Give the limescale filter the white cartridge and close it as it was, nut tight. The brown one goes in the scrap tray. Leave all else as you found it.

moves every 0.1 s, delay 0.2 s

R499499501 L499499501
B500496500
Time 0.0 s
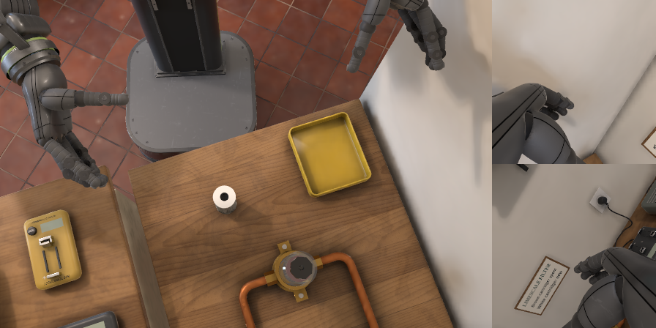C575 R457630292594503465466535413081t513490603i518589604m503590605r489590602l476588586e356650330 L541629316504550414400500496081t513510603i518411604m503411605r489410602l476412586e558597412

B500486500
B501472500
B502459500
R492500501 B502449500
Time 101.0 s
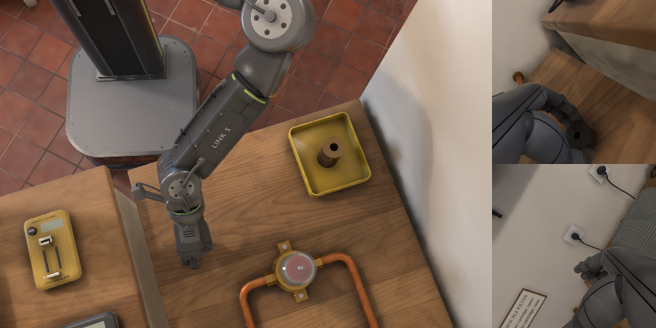C575 R406630288594503465466535413081t513490603i518589604m503590605r489590602l476588586e306650326 L469733271500600500485500599030t513481604i520439606m505439605r492466552l483467547e508652345

L530445494500487500500r500500498l500500498e509475512
L538448492500484500500e509480513
L544452490500483500500e507483511
L548456489501482500500t501485497r500499498l500499499
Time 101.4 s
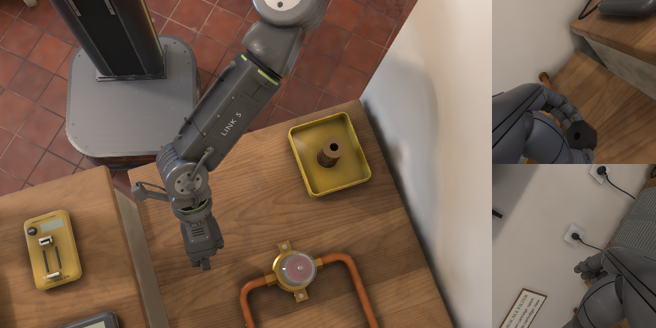C575 R406630288594503465466535413081t513490603i518589604m503590605r489590602l476588586e306650326 L476717270500600500474500597030t513482604i520440605m505439605r492467550l482467545e512644349

L551459488501481500500
L554463488500480499500
L556467488500479499500
L557472487500478499500e495492495
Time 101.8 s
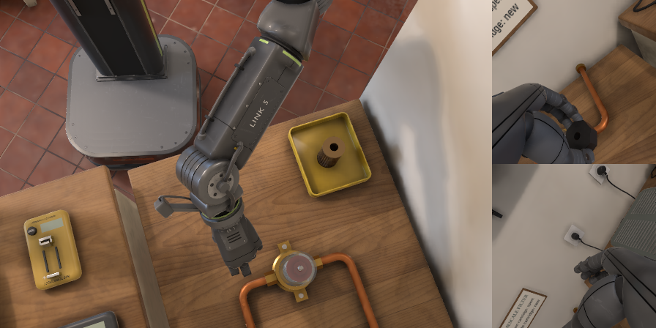C575 R406630288594503465466535413081t513490603i518589604m503590605r489590602l476588586e306650326 L493702266499600500455499589030t513482604i520440605m505439605r492466548l482466544e514639353

L556478487500478499500r500499499l500499499
L549486489500480499500
L537495492499484499500
L522501495499489499500
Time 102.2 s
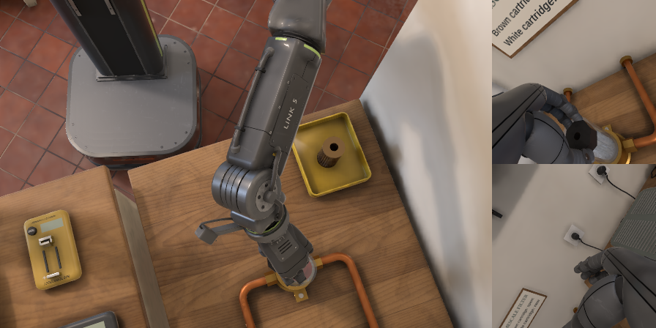C575 R406630288594503465466535413081t513490603i518589604m503590605r489590602l476588586e306650326 L512694261499600501434499575030t513482604i520440605m505439605r492465547l482466543e514637353

L511502498
L504501500500497499500
hold
hold
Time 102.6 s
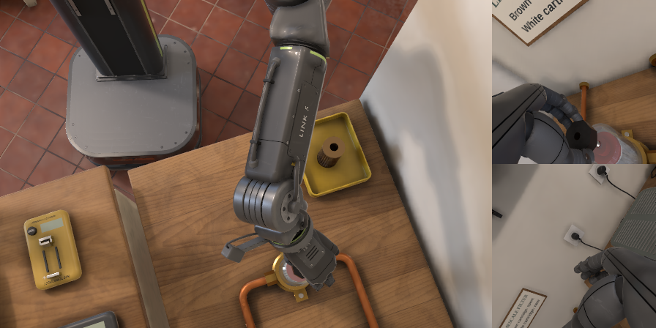C575 R406630288594503465466535413081t513490603i518589604m503590605r489590602l476588586e306650326 L519694259500600500426500567030t513482604i520440605m505439605r492465547l482465543e512637350

hold
hold
hold
L498499501
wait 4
L498499501
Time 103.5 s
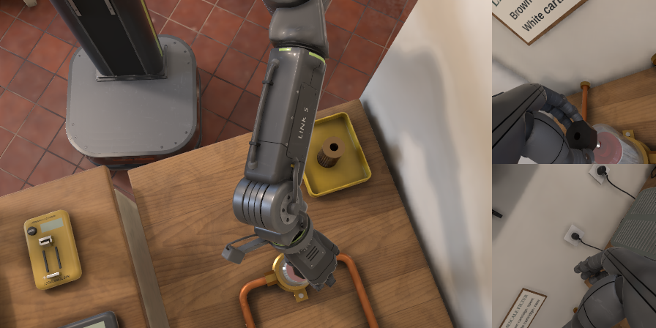C575 R406630288594503465466535413081t513490603i518589604m503590605r489590602l476588586e306650326 L519694259500600500425500566030t513482604i520440605m505439605r492465547l482465543e512637350

L497501501499500500500
L497503501
L498505501
L499505501
L499506501
L499506501
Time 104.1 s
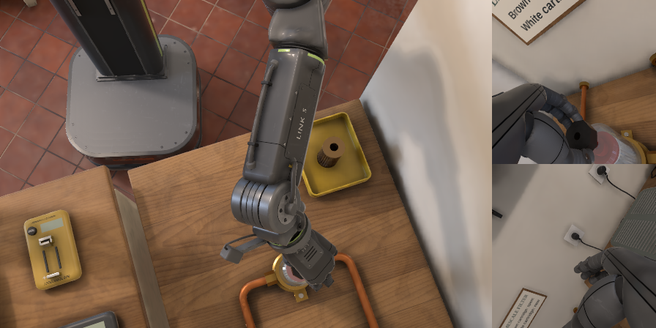C575 R406630288594503465466535413081t513490603i518589604m503590605r489590602l476588586e306650326 L519695259500600500425500566030t513482604i520440605m505439605r492465547l482465543e512638350

L499506501
L499506501
L499504501t502484496r499499500
hold
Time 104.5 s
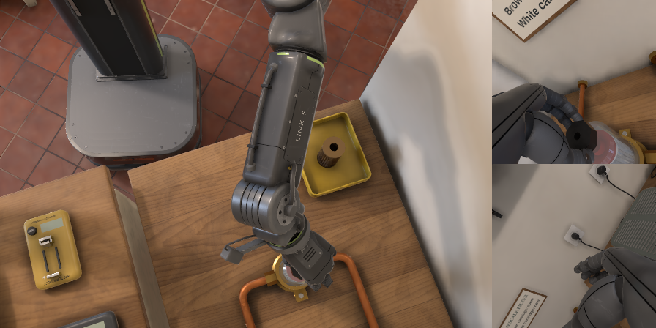C575 R406630288594503465466535413081t513490603i518589604m503590605r489590602l476588586e306650326 L519697259500600500425500566030t513482604i520440605m505439605r492465547l482465543e512639350

hold
hold
L499501501
L499502501500503500500
L499502501500518500500
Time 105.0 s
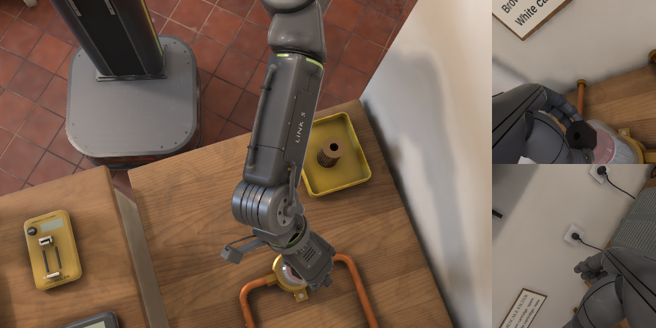C575 R406630288594503465466535413081t513490603i518589604m503590605r489590602l476588586e306650326 L519699259500600500425500566029t513482604i520440605m505439605r491464547l482465543e512639350

L499502501500535500500e512504516
L499502501500548500500
L499501501500554500500
L499501501499556500500
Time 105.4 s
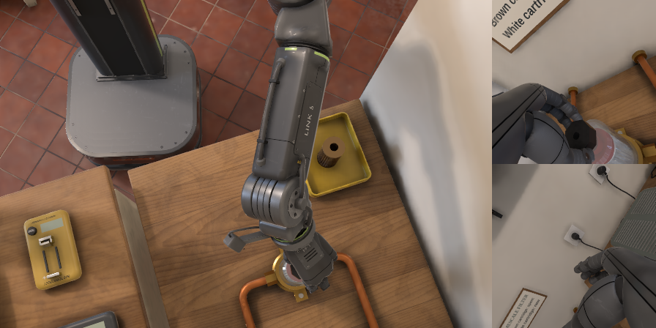C575 R406630288594503465466535413081t513490603i518589604m503590605r489590602l476588586e306650326 L519699259500600500442500582029t513481604i520440605m505439605r491464547l482465543e513640352

L500501501499557500500
L500501501499557500500
L499501500498554501500t501489498i499506499m500506498
L498501499498540501500t500496500i500502500m500502500
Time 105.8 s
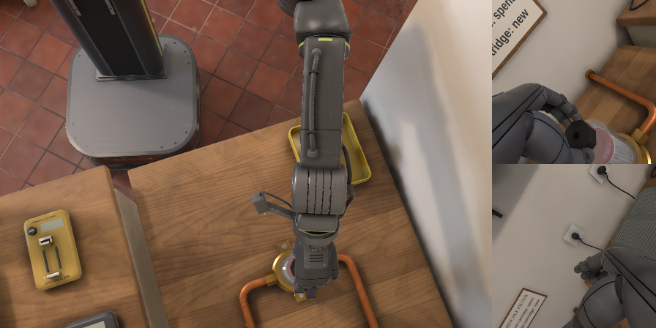C575 R406630288594503465466535413081t513490603i518589604m503590605r489590602l476588586e306650326 L519699259500600501502499600029t513481604i520440605m505439605r491464547l482465543e517644356

L497501498499521501500t499500500i500499500m500499500
L497500497499502500500t499500499i500498500m500498500
L497499495500488500500t498500499i500497500m500497500e500494500
Re499499500 L498497493499480500500t499500499i500497500m500496500e502490502
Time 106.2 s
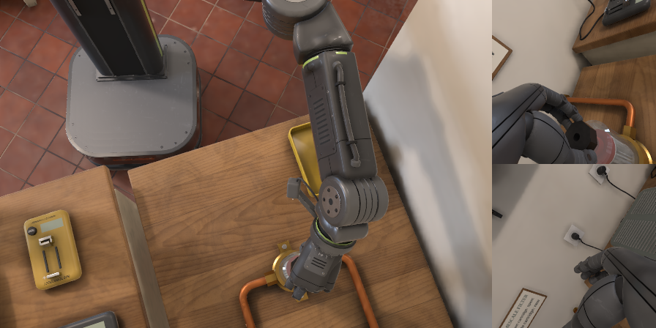C575 R406630288594503465466535413081t513490603i518589604m503590605r489590602l476588586e306650326 L519699259500600500541500591033t514485605i520439605m505439605r491464547l482465543e513649351

L499497492499477500500t499502500i500494500m500494500r500501501l500500501
L499497492499476500500t499506500i500489500m500489500r500501504l501502502
L501497492499476500500t499505500i500491500r500501503l500502504
L506497492500477500500r500501506l500501503
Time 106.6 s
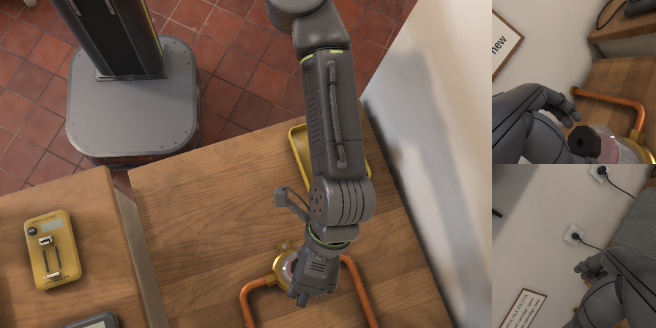C575 R407630288594503465466535413081t513490603i518589604m503590605r489590602l476588586e305649326 L519699257500600500521500598047t513493604i520434605m505433605r491465548l482465544e514646352

L513497493500478500500
L515498491500479500500l501500501
L514498488499479499500t499494500m501500500r500500502l501500501
L508498485499480499500t499492500l500500501
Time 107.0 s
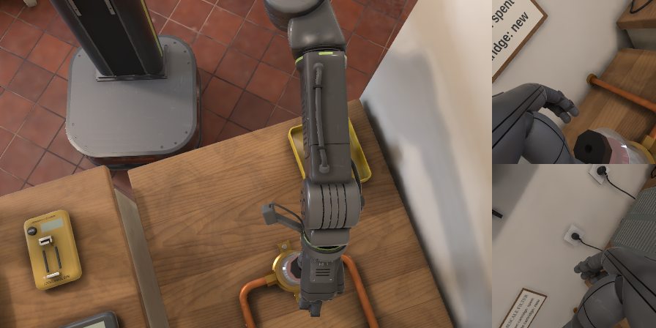C575 R406630288594503465466535413081t513490603i518589604m503590605r489590602l476588586e305649326 L522699254500600501496499600062t513501604i520427605m505426605r491466554l482467547e513644351

L502498485499480499500t502491500l500500501
L494498487499484500500t505491501l500500501
L487498490500488500500t508492501l500500501
L482498496500492500500t512494501l500500501e492492493
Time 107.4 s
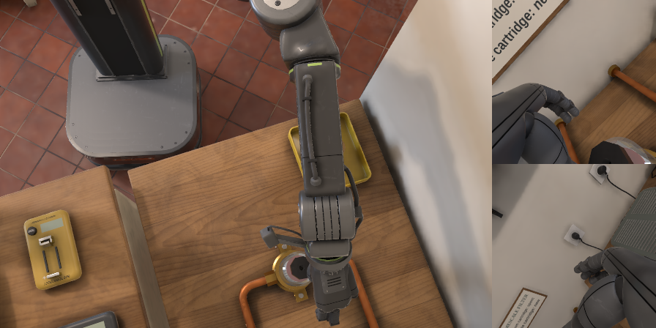C575 R407630288594503465466535413081t513490603i518589604m503590605r489590602l476588586e305649326 L525699250500600500474500596058t505497603i520427605m506426605r491466555l482467548e510644347

L480499501t515499501
L482499508t515507501l501500501
L487500514t511512501
L495500518t505514501
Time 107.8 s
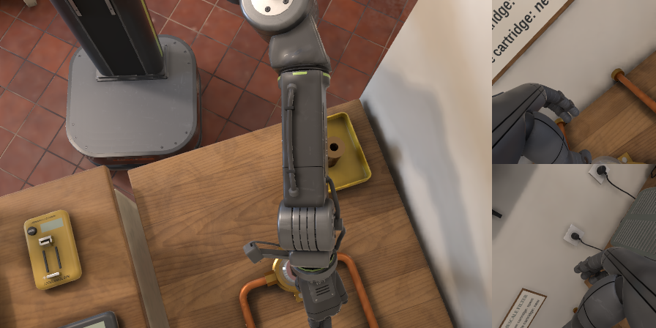C575 R406630288594503465466535413081t513490603i518589604m503590605r489590602l476588586e305649326 L520698248500600500466500594043t513482603i520427605m506426605r491466556l482467549e507641344

L501499518t498508500
L507500515t495506500
L510499512t494503500
L514499507t492501500
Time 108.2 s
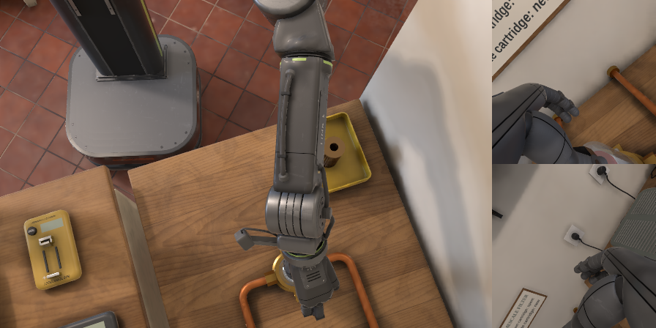C575 R406629288594503465466535413081t513490603i518589604m503590605r489590602l476588586e305649326 L519699253500600500465500594057t521496604i520427605m506426605r491466556l482467550e511639348

L516499503t491499500
L516499497t489496500
L514499491t489493500
L508499486t491490500
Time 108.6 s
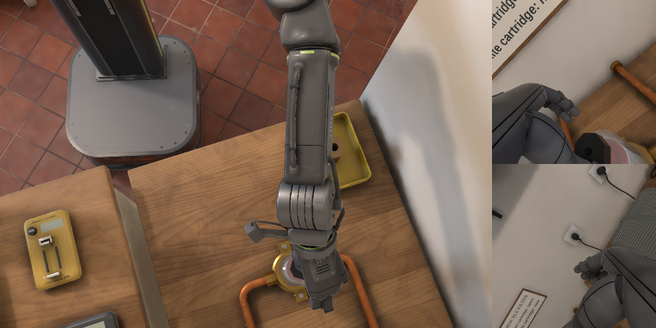C575 R406630288594503465466535413081t513490603i518589604m503590605r489590602l476588586e305649326 L523699255500600500465500594064t518503604i520427605m506426605r491466556l482467550e513640351

L500500483t496490500
L492499485t501490500
L487498488t505491501
L483498493t509493501
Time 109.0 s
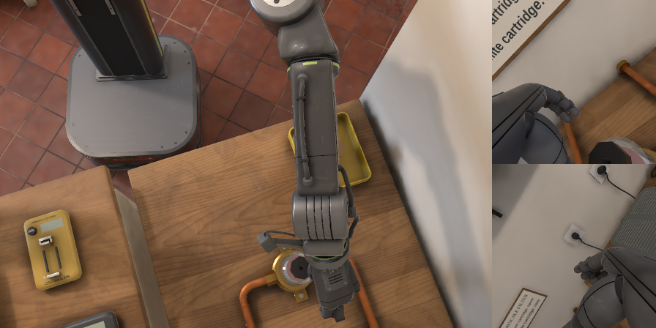C575 R407630288594503465466535413081t513490603i518589604m503590605r489590602l476588586e306649326 L526699251500600501465499594059t503498603i520427605m506426605r491466556l482467550e510642347

L480499498t511497502
L480499504t514502502
L482499510t515509502e505493506
L489500515t512515501e508493511
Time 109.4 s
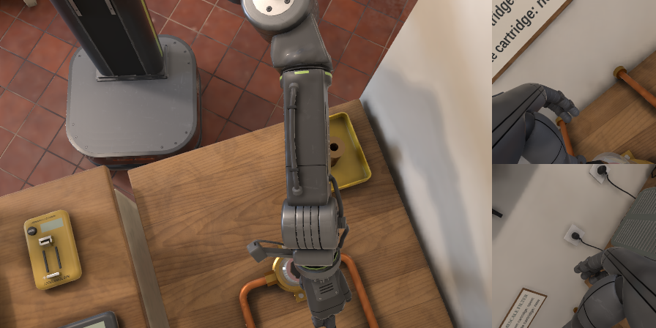C575 R407630288594503465466535413081t513490603i518589604m503590605r489590602l476588586e305649326 L522699248500600500466500594042t505481603i520427605m506426605r491466556l482467550e508642344

L496500518t506517500e509493512
L504500518t500516500
L508500515t497512500
L507500510t496507500
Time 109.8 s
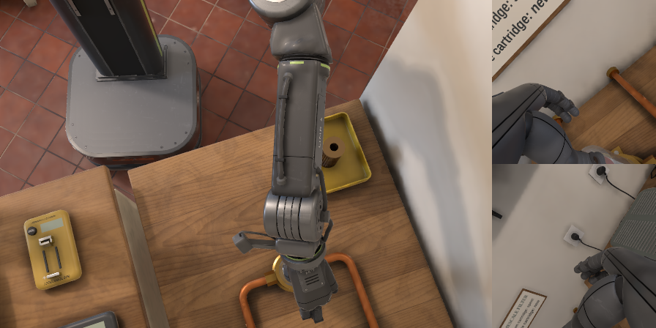C575 R406630288594503465466535413081t513490603i518589604m503590605r489590602l476588586e305649326 L518699252500600500465500594055t521494604i520427605m506426605r491466556l482467550e510639347

Lt495502500
Lt494495500
Lt495493500
Lt496493500
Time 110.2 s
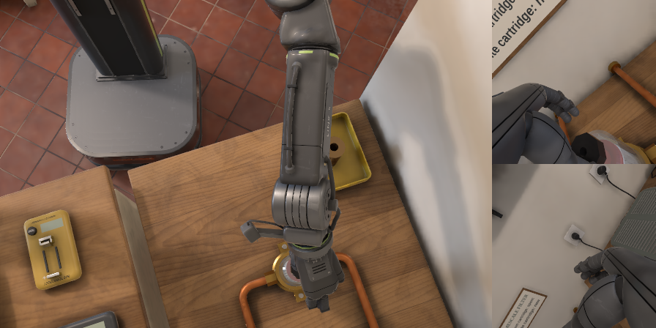C575 R407630288594503465466535413081t513490603i518589604m503590605r489590602l476588586e305649326 L521699255500600500465500594063t517502604i520427605m506426605r491466556l482467550e513639351

L500498501t496493500
L504498500t496492500
L509499500t496492500
L514499498t495490500
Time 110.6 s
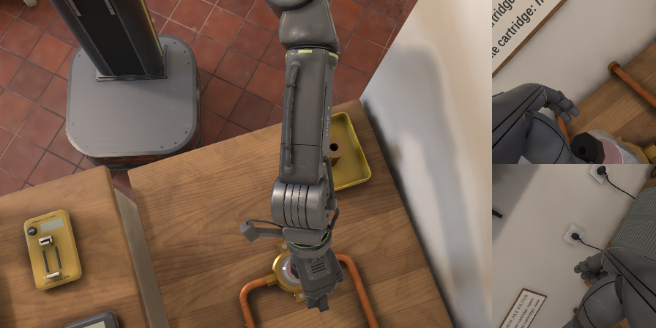C575 R406630288594503465466535413081t513490603i518589604m503590605r489590602l476588586e305649326 L520699255500600500465500594061t515500604i520427605m506426605r491466556l482467550e513639351

L515499494t495489500
L512499489t496487500
L506499484t499487500
L498499484t503489500
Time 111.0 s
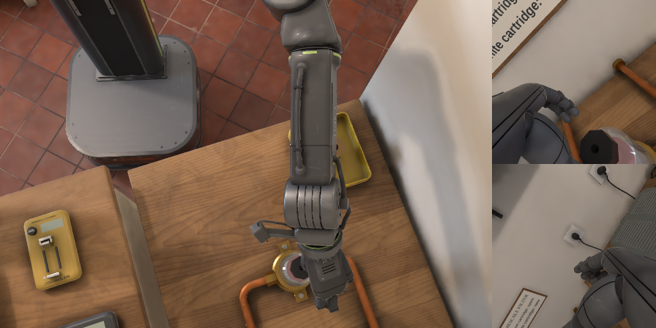C575 R406629288594503465466535413081t513490603i518589604m503590605r489590602l476588586e305649326 L525699254500600500465500594060t509499604i520427605m506426605r491466556l482467550e512640350

L491498485t505492500
L485498489t507495501
L481498494t508499501
L480499500t509503501
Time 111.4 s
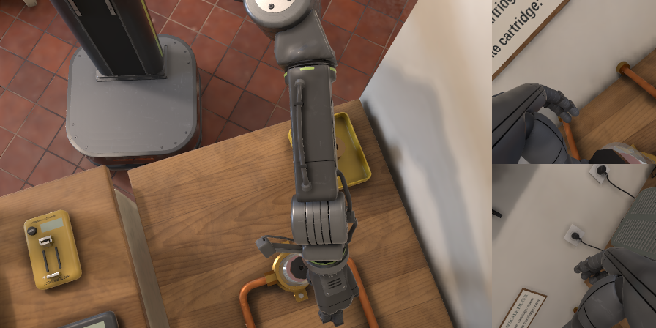C575 R407630288594503465466535413081t513490603i518589604m503590605r489590602l476588586e305649326 L525699249500600501465499594049t506487603i520427605m506426605r491466556l482467550e509642345

L481499507t510508501
L486500512t508513501
L492500517t505516501
L499500519t500516500
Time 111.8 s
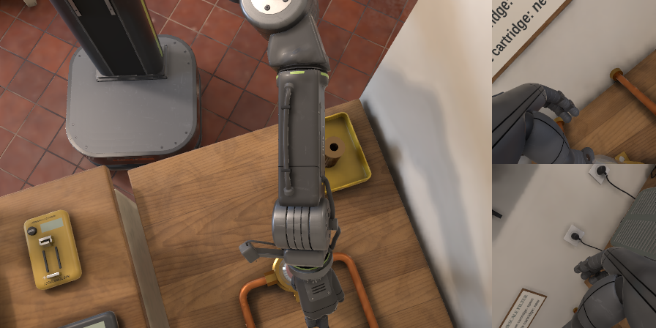C575 R406630288594503465466535413081t513490603i518589604m503590605r489590602l476588586e305649326 L519699248500600500465500594043t516482604i520427605m506426605r491466556l482467550e508641344

L506500518t496514500e509495511
L512500514t494511499
L515499508t493505499
L516500502t492500500
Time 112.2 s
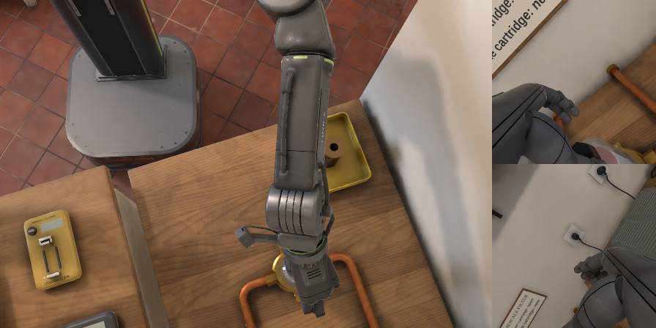C575 R406630288594503465466535413081t513490603i518589604m503590605r489590602l476588586e305649326 L519699254500600500465500594060t520499604i520427605m506426605r491466556l482467550e511639349

L514499495t494497500
L511499490t494494500
L506499486t496492500
L498500484t499491501
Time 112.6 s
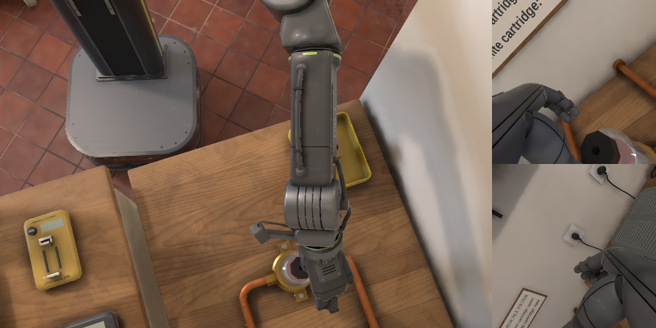C575 R406629288594503465466535413081t513490603i518589604m503590605r489590602l476588586e305649326 L525699254500600500465500594065t512504604i520427605m506426605r491466556l482467550e512640350

L491500485t503492501
L485499488t506492501
L480499493t510492501
L479499499t515494502
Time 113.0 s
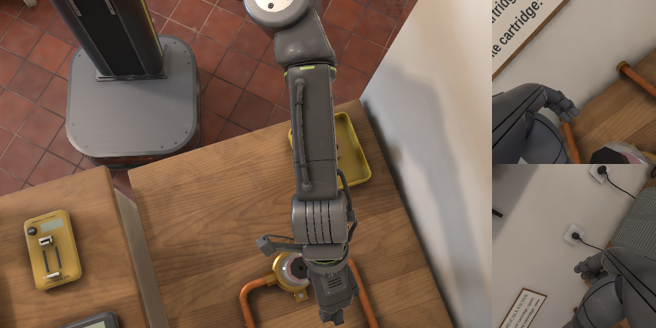C575 R407630288594503465466535413081t513490603i518589604m503590605r489590602l476588586e306650326 L526699250500600501465499594059t502498603i520427605m506426605r491466556l482467550e508642345

L479499505t518499502
L482499511t519508502
L489500517t515515501
L497500517t507517501
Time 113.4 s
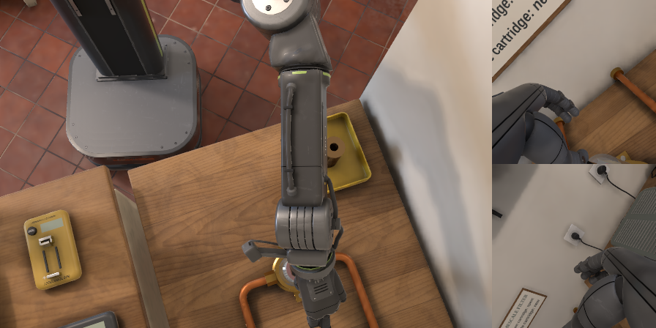C575 R406630288594503465466535413081t513490603i518589604m503590605r489590602l476588586e305650326 L520699248500600500466500594040t512479603i520427605m506426605r491466556l482467550e508641344

L500500512t498510500
Lt495505500
Lt492500500
Lt492498500
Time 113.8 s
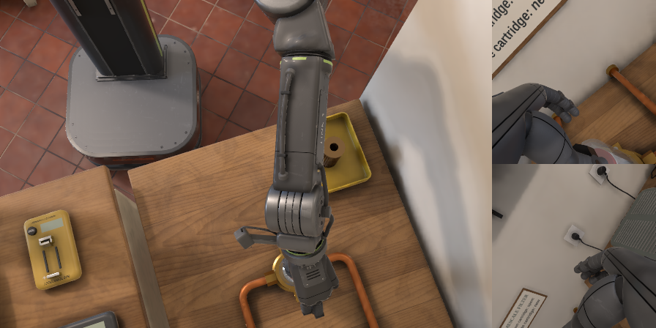C575 R406629288594503465466535413081t513490603i518589604m503590605r489590602l476588586e305649326 L519699253500600500465500594058t520497605i520427605m506426605r491466556l482467550e511639349

Lt492498500
Lt493497500
L502499504t493497500
L504499505t493496499
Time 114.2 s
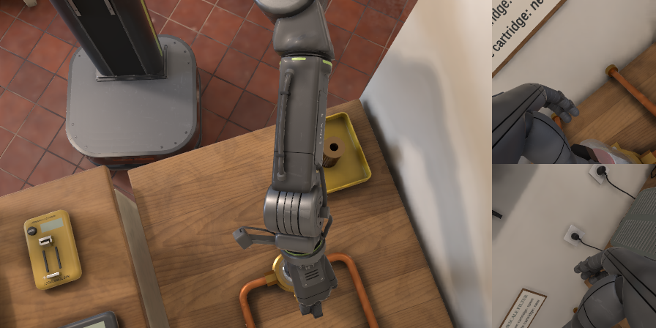C575 R406630288594503465466535413081t513490603i518589604m503590605r489590602l476588586e305650326 L518699253500600500465500594058t516497605i520427605m506426605r491466556l482467550e511639349

L505499506t492496499
L506499506t491496499
L507499506t491495500
L508499505t491494500
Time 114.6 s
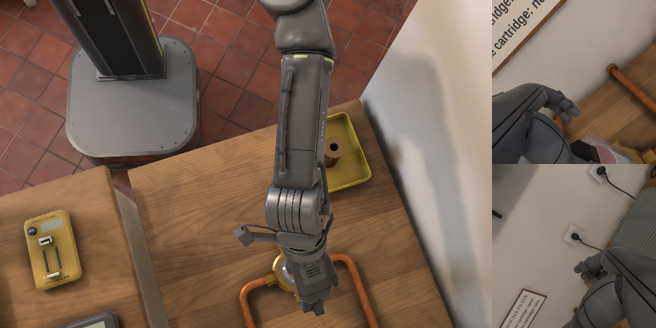C575 R406630288594503465466535413081t513490603i518589604m503590605r489590602l476588586e305649326 L519699254500600500465500594059t516498604i520427605m506426605r491466556l482467550e512639350

L509499503t491492500
L509500502t493491500e499500498
L508500500t496490500e497498497
L507499499t500490500e497500496
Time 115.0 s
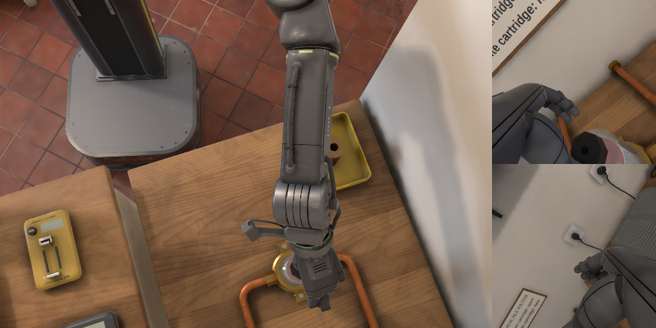C575 R406630288594503465466535413081t513490603i518589604m503590605r489590602l476588586e305649326 L521699255500600500465500594060t508499604i520427605m506426605r491466556l482467550e513639351

L506499498t502490500
L505499497t504491500
L504499496t505492501
L503498495t506493501
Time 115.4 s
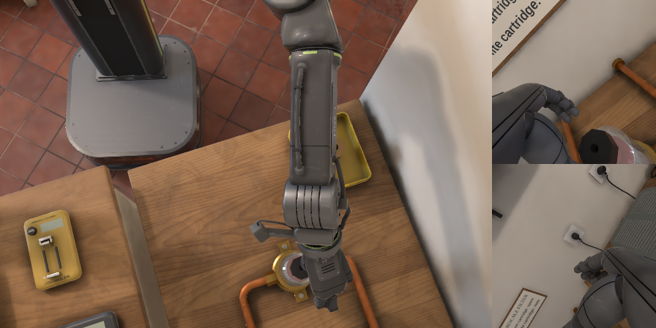C575 R406630288594503465466535413081t513490603i518589604m503590605r489590602l476588586e306650326 L524700255500600500465500594056t506495604i520427605m506426605r491466556l482467550e512639351

L502498494t507494501
L501498493t507495501
L500499493t508496501
L497499492t508496500
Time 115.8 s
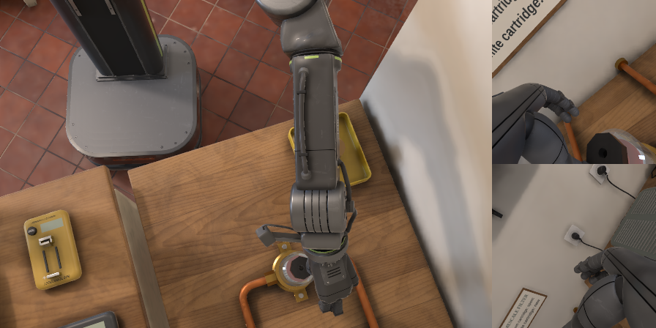C575 R407630288594503465466535413081t513490603i518589604m503590605r489590602l476588586e306650326 L526700253500600500465500594054t508493604i520427605m506426605r491466556l482467550e511640349

L496499492t509497500
L494499493t509498500
L493499493t510500500
L491499494t511502501
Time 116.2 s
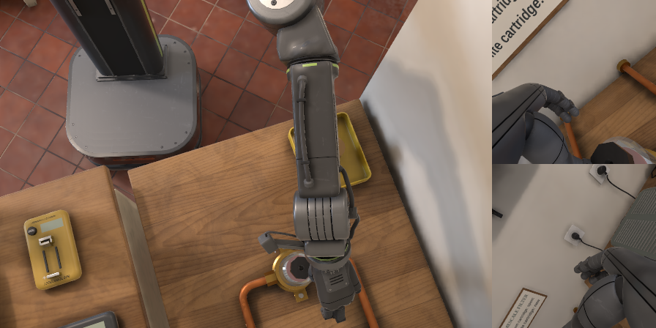C575 R407630288594503465466535413081t513490603i518589604m503590605r489590602l476588586e305650326 L527700251500600500465500594051t509490604i520427605m506426605r491466556l482467550e509641346

L490499495t511504501
L490499496t511507501
L489499498t510511500
L489499500t508513500
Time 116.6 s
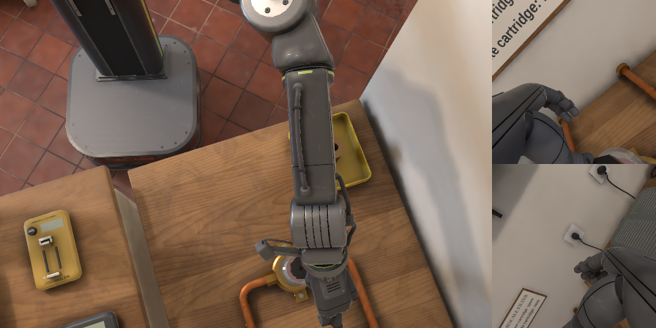C575 R407630288594503465466535413081t513490603i518589604m503590605r489590602l476588586e305650326 L525699248500600500466500594046t512485605i520427605m506426605r491466556l482467550e507642344

L489499501t505515499
L491499503t502517499
L491500503t498516499
L492500505t496515499
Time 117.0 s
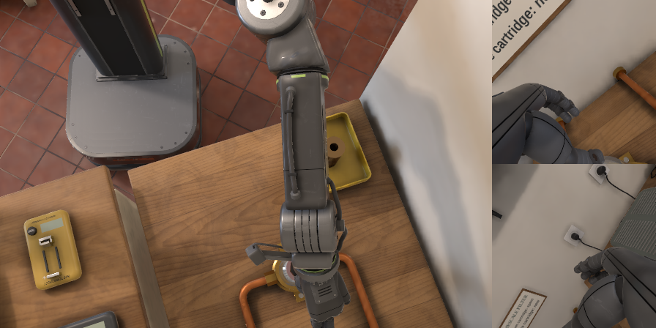C575 R406630288594503465466535413081t513490603i518589604m503590605r489590602l476588586e305649326 L522699247500600500465500594050t522489605i520427605m506426605r491466556l482467550e507641343

L492500506t495513498
L493499507t494510498
L494499508t492507499
L495499508t490504499
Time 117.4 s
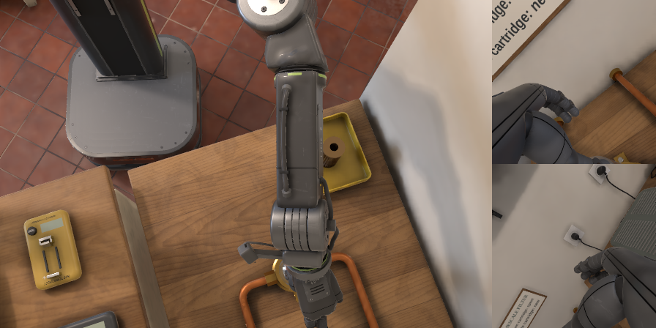C575 R406630288594503465466535413081t513490603i518589604m503590605r489590602l476588586e305649326 L520699248500600500465500594061t523500604i520427605m506426605r491466556l482467550e507641344

Lt490500500
L498499504t490496500
Lt491495500
Lt491493500
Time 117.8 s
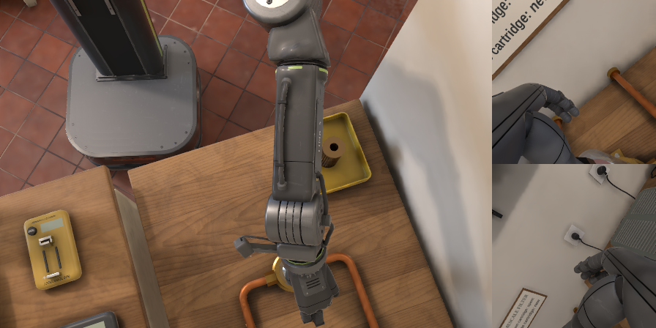C575 R406630288594503465466535413081t513490603i518589604m503590605r489590602l476588586e305649326 L518699250500600500465500594065t516504603i520427605m506426605r491466556l482467550e509640346

Lt492492500
Lt492491500
L500499500t492491499
L497497499t492491499
